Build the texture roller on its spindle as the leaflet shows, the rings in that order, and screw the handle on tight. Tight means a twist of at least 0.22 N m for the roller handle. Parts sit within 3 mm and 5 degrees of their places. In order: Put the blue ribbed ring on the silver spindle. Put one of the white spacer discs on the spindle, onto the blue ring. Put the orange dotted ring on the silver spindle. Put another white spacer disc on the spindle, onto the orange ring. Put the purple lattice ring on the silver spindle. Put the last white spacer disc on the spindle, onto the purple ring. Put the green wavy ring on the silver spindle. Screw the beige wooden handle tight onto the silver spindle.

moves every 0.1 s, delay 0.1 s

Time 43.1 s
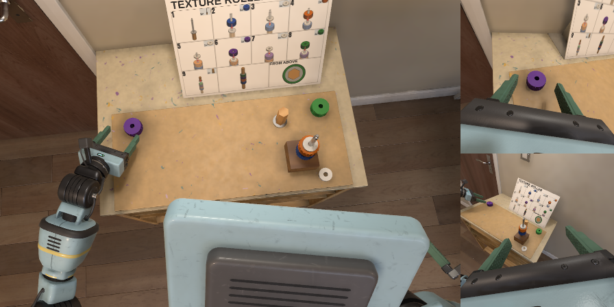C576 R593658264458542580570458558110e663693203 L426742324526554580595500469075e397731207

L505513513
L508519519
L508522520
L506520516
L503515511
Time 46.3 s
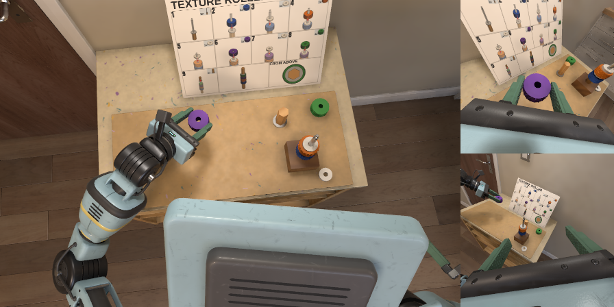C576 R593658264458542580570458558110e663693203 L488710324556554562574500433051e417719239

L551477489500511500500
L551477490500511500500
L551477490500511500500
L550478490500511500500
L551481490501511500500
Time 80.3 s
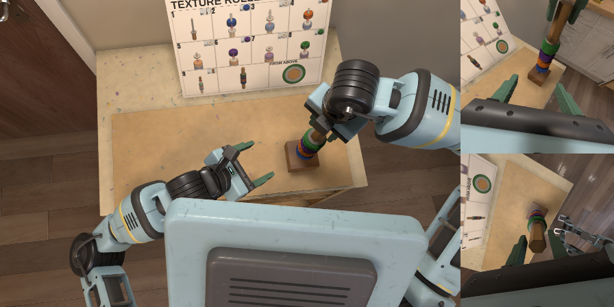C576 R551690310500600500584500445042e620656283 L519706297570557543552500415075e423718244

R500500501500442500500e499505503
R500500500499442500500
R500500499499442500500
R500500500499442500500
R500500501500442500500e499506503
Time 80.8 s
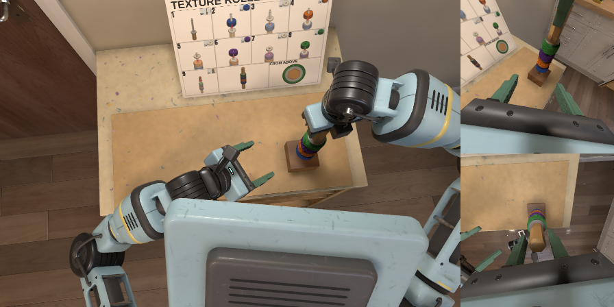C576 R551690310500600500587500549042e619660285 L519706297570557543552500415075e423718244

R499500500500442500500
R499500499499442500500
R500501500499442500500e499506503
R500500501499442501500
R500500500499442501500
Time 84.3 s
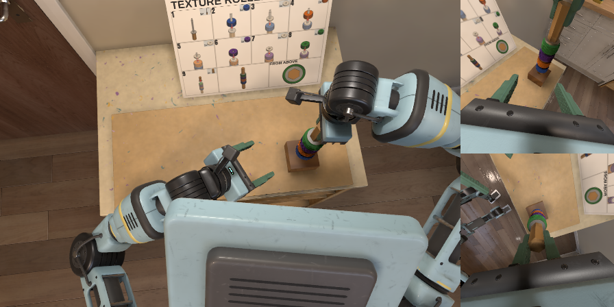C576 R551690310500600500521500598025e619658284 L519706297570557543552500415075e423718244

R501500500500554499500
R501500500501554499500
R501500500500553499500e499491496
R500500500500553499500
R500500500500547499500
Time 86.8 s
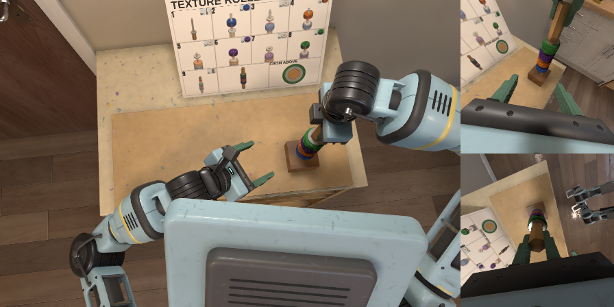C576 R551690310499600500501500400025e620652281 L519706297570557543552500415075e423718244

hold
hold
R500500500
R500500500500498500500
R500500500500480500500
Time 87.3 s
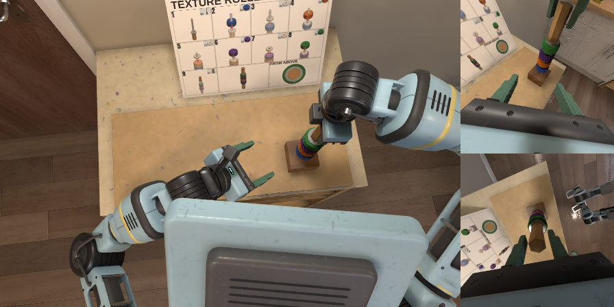C576 R551690310500600500501500400042e620652281 L519706297570557543552500415075e423718244

R500500500499458500500
R500501500499445500500
R500500500500442500500e500508504
R500500500500442500500
R500500500499442500500e500506503
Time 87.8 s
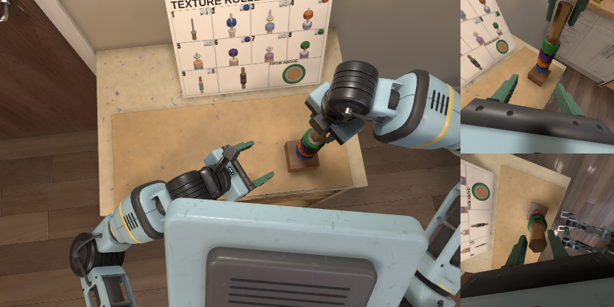C576 R551690310500600500576500435042e620656283 L519706297570557543552500415075e423718244

R500500500499442500500
R500500500500442500500
R500500500500442500500
R500500500499442500500e499506503
R500501500499442500500
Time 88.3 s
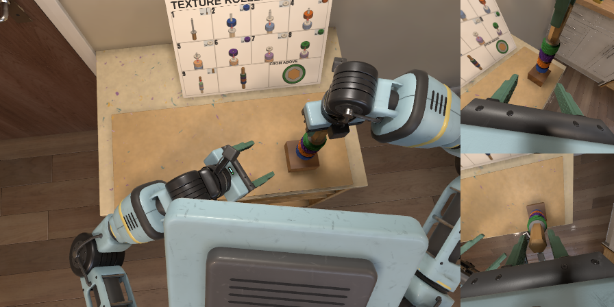C576 R551690310500600500593500537042e619660285 L519706297570557543552500415075e423718244

R500500500500442500500
R500500500500442500500e499506503
R500500500499442500500
R499500500499442500500
R499500500499442500500
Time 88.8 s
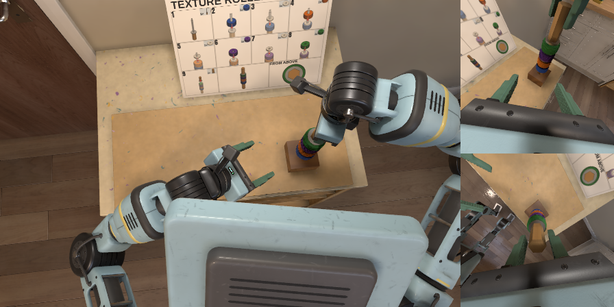C576 R551690310500600500510500599042e618664287 L519706297570557543552500415075e423718244

R500500500500442500500e499505502
R500500500500442500500
R500500500499442500500
R500500500499442500500e498506503
R500500500500442500500
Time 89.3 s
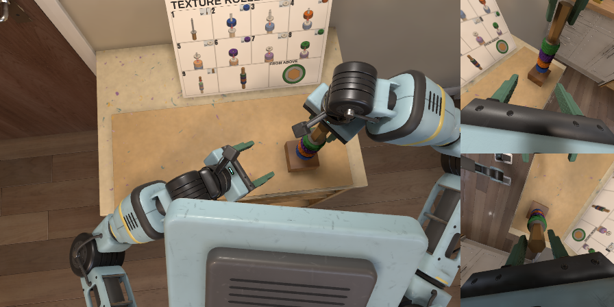C576 R551690310500600500417500555042e617668289 L519706297570557543552500415075e423718244

R500500499500441500500
R500501500499442500500e497506503
R500500500499444500500
R500500500500461500500e500500500
R500500500500484500500
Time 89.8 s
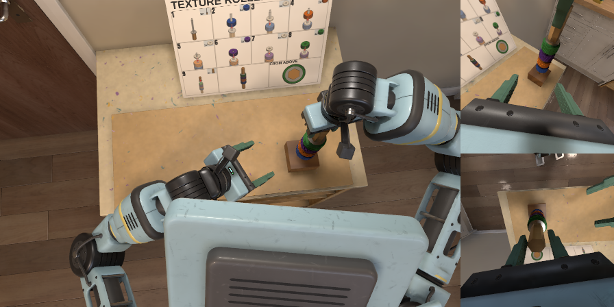C576 R551690310500600500411500455042e616671290 L519706297570557543552500415075e423718244

R500500500
hold
R500500500500500500460
R500500500500500500460
R500500500500500500460
R500500500500501500472
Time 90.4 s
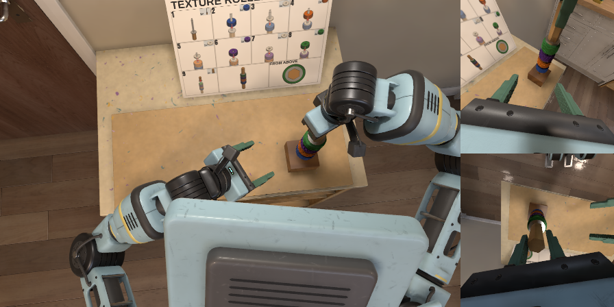C576 R551690310500600500414500449026e616670290 L519706297570557543552500415075e423718244

R500500500500502500500
R500500500500518500500e504486494
R500500500500539500500e506477490
R500500500501551500500
R500500500501553499500e501490496
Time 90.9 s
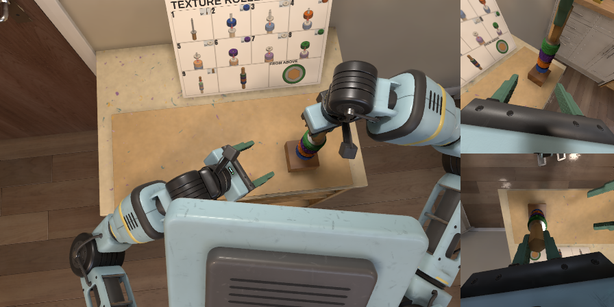C576 R551690310500600500401500486025e618664287 L519706297570557543552500415075e423718244

R500500500500554499500
R500500500500554499500
R500500500501553499500e501491496
R500500500501554499500
R501500500500554499500
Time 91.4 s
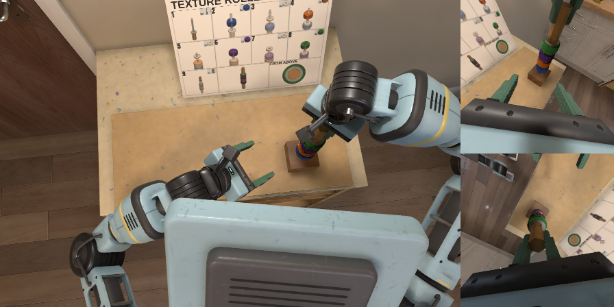C576 R551690310500600500435500576025e619660285 L519706297570557543552500415075e424718244

R500500500500554499500
R500500500500553499500
R500500500500554499500
R501500500500554499500
R501500500500553499500e501492496
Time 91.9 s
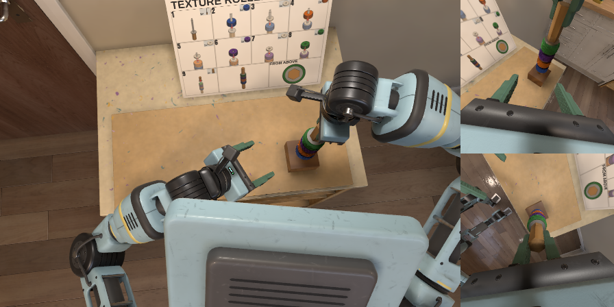C576 R551690310500600500530500595025e620658284 L519706297570557543552500415075e423718244

R501500500500553499500
R500500500501553499500
R500500500500542499500e499492496
R500500500500528499500
R501500500500520499500
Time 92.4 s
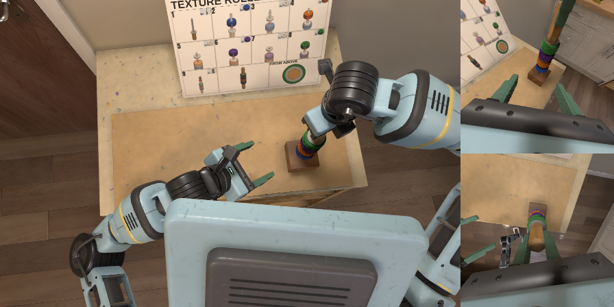C576 R551690310499600500593501538025e620654282 L519707297570557543552500415075e423718244

R501500500500517499500
R500500500500517499500
R500500500500518499500
R500500500500518499500
R501500500500517499500
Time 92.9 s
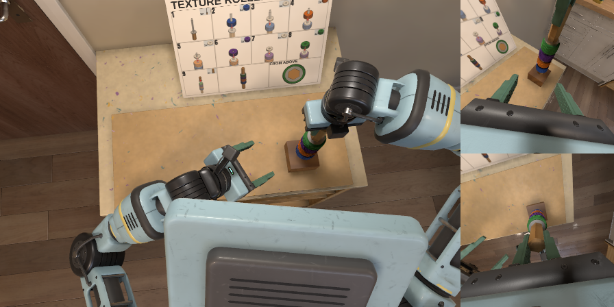C576 R551690310499600500600501505025e620654282 L519706297570557543552500415075e423718244

R501500500500517499500
R501500500500517499500
R500500500500517499500
R500500500500518499500e498501502
R500500500500518499500
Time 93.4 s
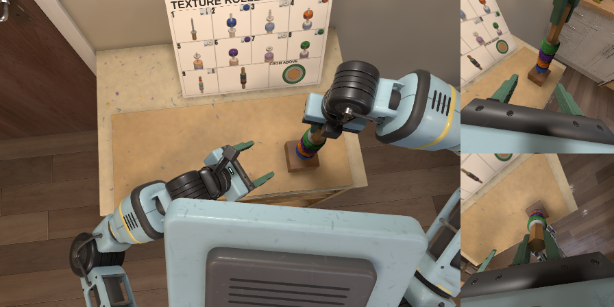C576 R551690310500600500596500472025e620653281 L519706297570557543552500415075e424718244

R501500500500517499500
R501500500500517499500
R501500500500518499500
R501500500500518499500
R500500500500517499500
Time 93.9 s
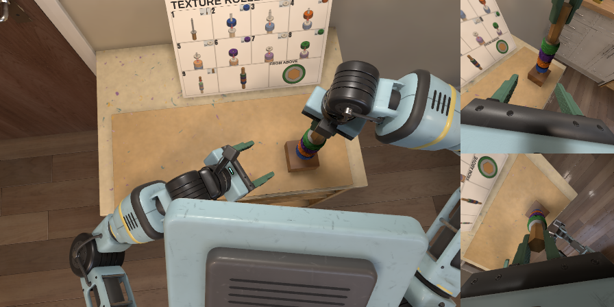C576 R551690310499600500582500442025e620653281 L519706297570557543552500415075e423718244

R500500500500517499500
R500500500500518499500
R501500500500518499500
R501500500500517499500
R501500500500517499500
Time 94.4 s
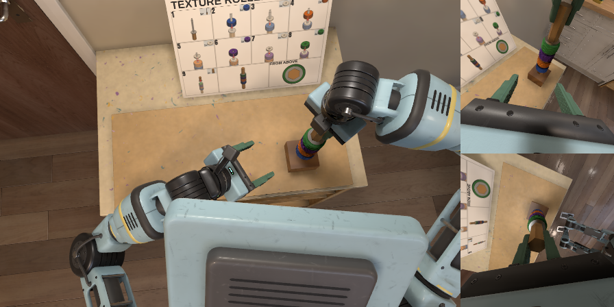C576 R551691310499600500558500419025e620652281 L519706297570557543552500415075e423718244

R500500500500518499500
R500501500500527499500
R501501500500541499500
R501501500501536499500
R501500500500518499500
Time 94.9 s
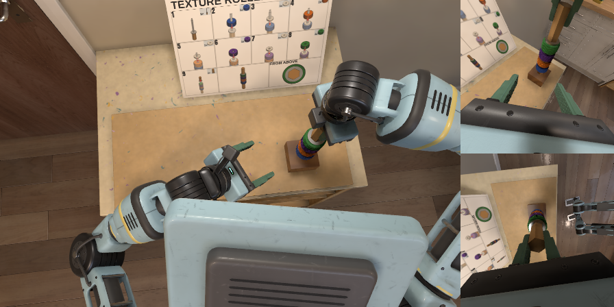C576 R551691310499600500509500400025e620650279 L519706297570557543552500415075e423718244

hold
hold
R500500500500500499517
hold
hold
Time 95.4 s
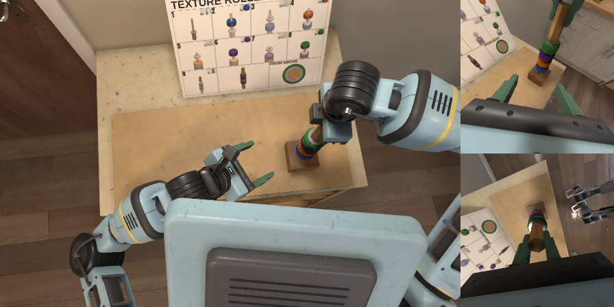C576 R551691310500600500500500400037e620650279 L519706297570557543552500415075e424718244

hold
R500500500500499500500
R500500500500484500500
R500500500500461500500e500512507
R500501500500447500500
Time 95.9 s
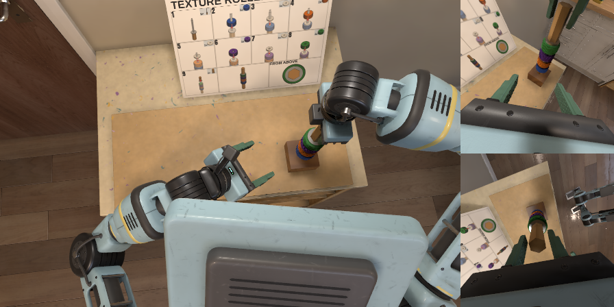C576 R551691310500600500518500402042e620652281 L519706297570557543552500415075e423718244

R500501500499443500500
R500500500499442500500
R500500500500442500500
R500500500500442500500
R500500500499442500500e499506503
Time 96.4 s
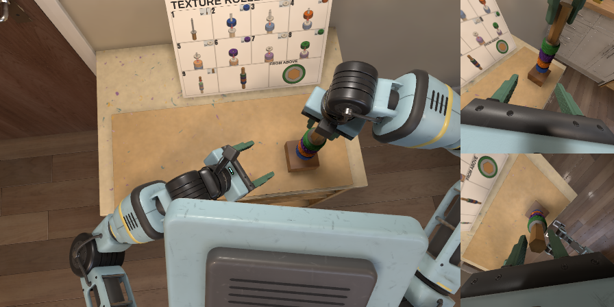C576 R551691310500600500595500469042e619658284 L519706297570557543552500415075e423718244

R500500500499443500500
R500500500500445500500e499503502
R500500500500446500500
R500500499499445500500e500504502
R500500500499443500500
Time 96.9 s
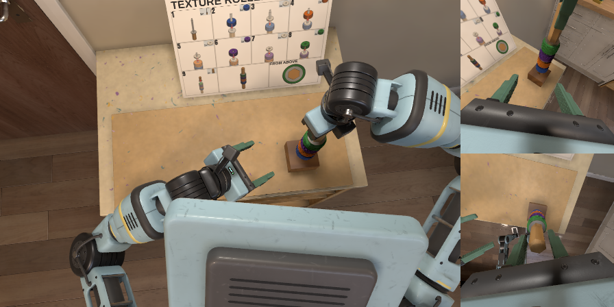C576 R551691310500600500575500567042e619661286 L519706297570557543552500415075e423718244

R500500500499442500500
R499500500500442500500e499507503
R499500500500442500500
R500500500499441500500
R500500500499442500500e499507503
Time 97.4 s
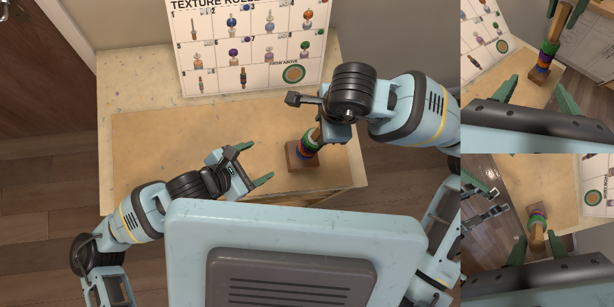C576 R551691310500600500475500597042e618665288 L519706297570557543552500415075e423718244

R500500500499443500500
R500500500499442500500e499505502
R500501500499441500500
R500500500500442500500
R499500500500442500500e497505503
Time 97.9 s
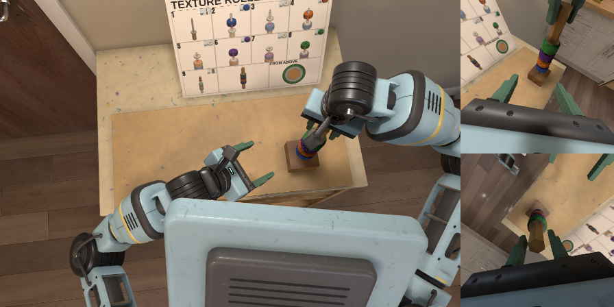C576 R551691310500600500403500523042e617669289 L519706297570557543552500415075e423718244

R500500500500442500500
R500500500499453500500
R500500500499475500500
R500500500
hold
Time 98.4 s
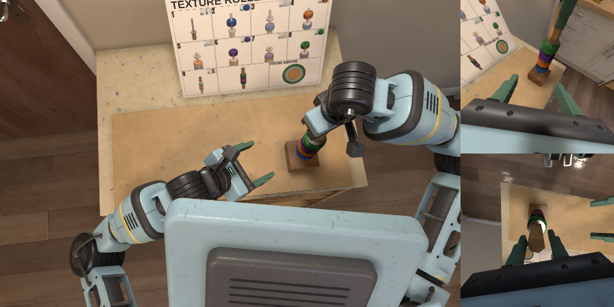C576 R551691310500600500414500449042e616671290 L519706297570557543552500415075e423718244

hold
R500500500500500500460
R500500500500500500460
R500500500500500500460
R500500500500500500472
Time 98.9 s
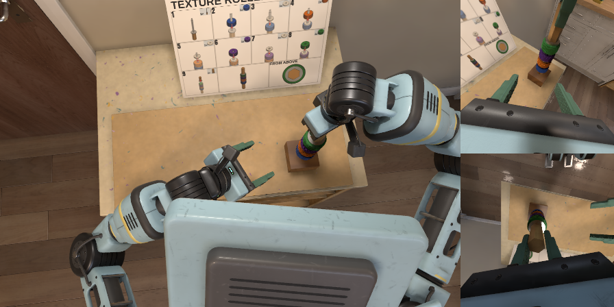C576 R551691310500600500414500449026e616671290 L519706297570557543552500415075e423718244

hold
hold
R500500500500510500500e503490496
R500500500501531500500e507478490
R500500500501548500500e506478490
R500500500501553500500
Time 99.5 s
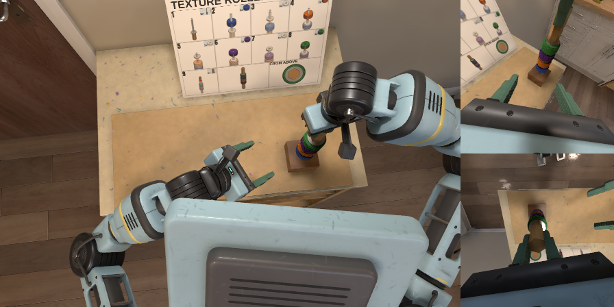C576 R551691310500600500401500488025e618664287 L519706297570557543552500415075e423718244

R500500500501553499500
R500500500501554499500e501493497
R500500500501554499500
R501500500501554499500
R501500500500554499500e501492496
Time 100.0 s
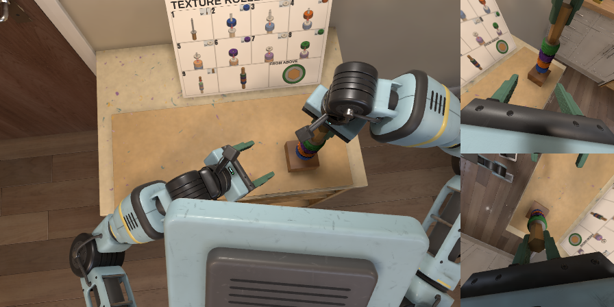C576 R551691310499600500437500578025e619661286 L519706297570557543552500415075e423718244

R500500500500553499500
R500500500500553499500
R500500500500553499500
R500500500500554499500
R501500500500554499500
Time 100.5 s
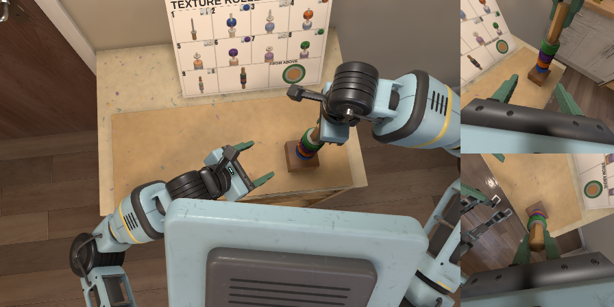C576 R551691310499600500531500595025e620658284 L519706297570557543552500415075e423718244

R501500500500554499500e500492496
R501500500500554499500
R500500500500547499500
R500500500500533499500
R500500500500522499500
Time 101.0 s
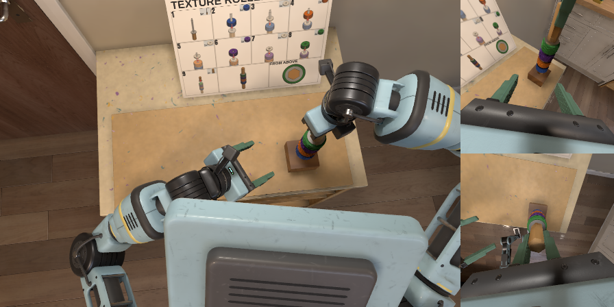C576 R551691310499600500593501537025e620655282 L519706297570557543552500415075e423718244

R500500500500518499500e499494498
R501500500500518499500
R501500500500518499500
R501500500500517499500
R500500500500517499500
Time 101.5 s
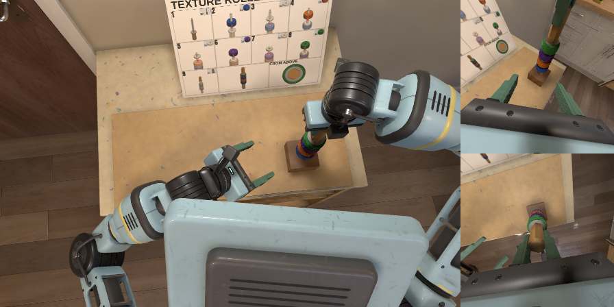C576 R551691310499600500600501504025e620654282 L519706297570557543552500415075e423718244

R500500500500517499500
R500500500500517499500
R501500500500517499500
R501500500500517499500
R500500500500518499500e499503502
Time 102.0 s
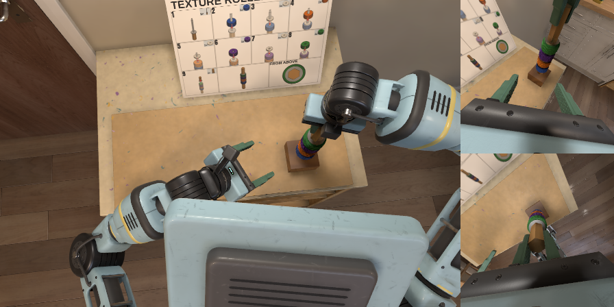C576 R551691310499600500596501472025e620653281 L519706297570557543552500415075e423718244

R500500500500518499500
R501500500500517500500
R501500500500517500500
R500500500500518499500
R500500500500518499500
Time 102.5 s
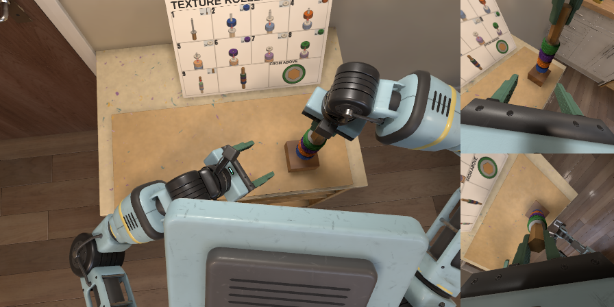C576 R551691310500600500581501442025e620653281 L519706297570557543552500415075e423718244

R500500500500523499500
R501500500500537500500
R501501500500549500500
R500501500500553499500
R500501500500545499500
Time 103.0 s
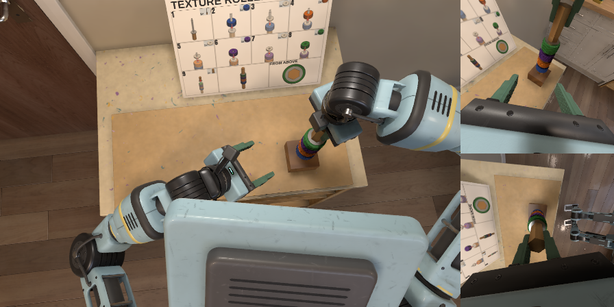C576 R551691310500600500522500402025e620651280 L519706297570557543552500415075e423718244

R500500500500524499500
hold
R501500500500501500500
hold
hold
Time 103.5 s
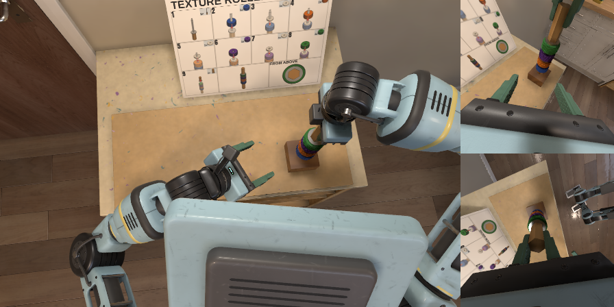C576 R551691310499600500500500400025e620650280 L519706297570557543552500415075e423718244

hold
R500500500500500499517
hold
hold
hold
R500500500500491500500
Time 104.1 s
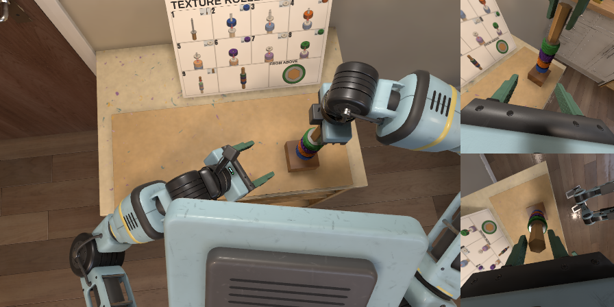C576 R551691310500600500500500400042e620650280 L519706297570557543552500415075e424718244

R500500500500468500500
R500501500499450500500e500514508
R500501500499443500500
R500500501499442500500
R499500500500442500500
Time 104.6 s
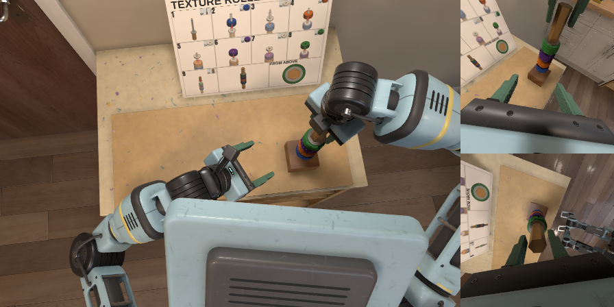C576 R551691310500600500576500435042e620656283 L519706297570557543552500415075e423718244

R500500500500442500500
R500500500499442500500e500506503
R500500500499442500500
R500500500500445500500e500505502
R500500500500446500500e500503501
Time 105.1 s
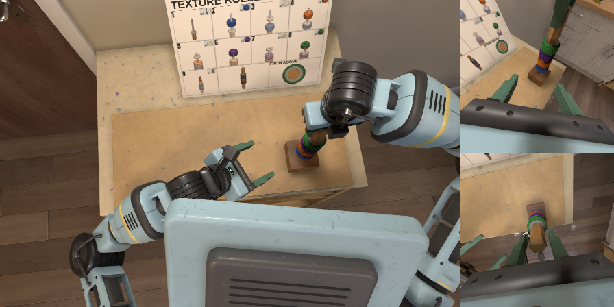C576 R551691310500600500594500535042e619660285 L519706297570557543552500415075e423718244

R500500500499445500500
R500500500499443500500e499506503
R500500500499442500500
R500500500499442500500
R500500500499442500500e499506503
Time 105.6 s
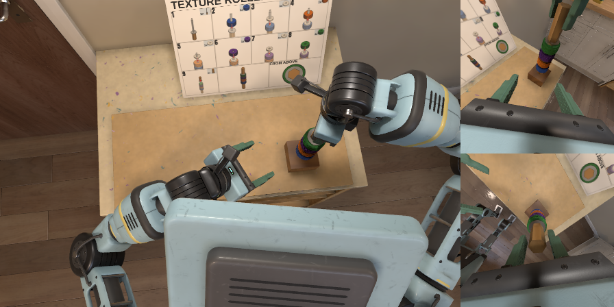C576 R551691310500600500515500599042e619663287 L519706297570557543552500415075e423718244

R499500500500442501500
R499500499500442500500
R500501500499442500500e498506503
R500500500499442500500
R500500500500442500500
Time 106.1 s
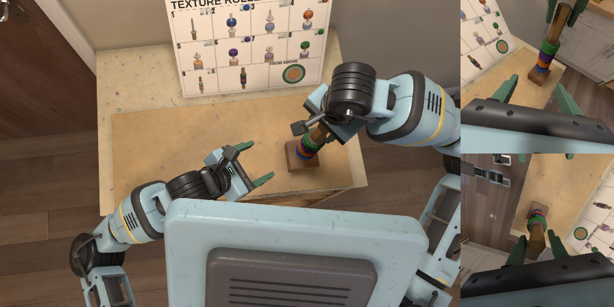C576 R551691310500600500419500559042e618667288 L519706297570557543552500415075e423718244

R500500500500441500500e498507503
R500500500499442500500
R500500500499442500500e498504502
R500500500500448500500
R500500500500469500500
